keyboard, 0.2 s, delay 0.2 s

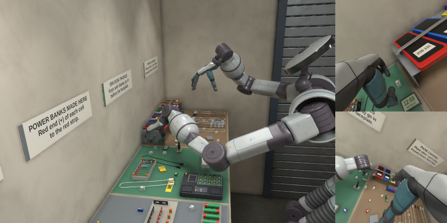R 216 394 1652, 0 100 0, -91 0 42, 119, tips 21 -14 152, 30 130 154, 6 130 155. L -109 725 1577, 1 100 -1, 97 -1 -24, 21, tips 24 -29 133, 25 -87 135, 8 -54 92. Base. Camera 773, -1 31 95, 100 4 0

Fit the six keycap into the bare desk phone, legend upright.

L> s1
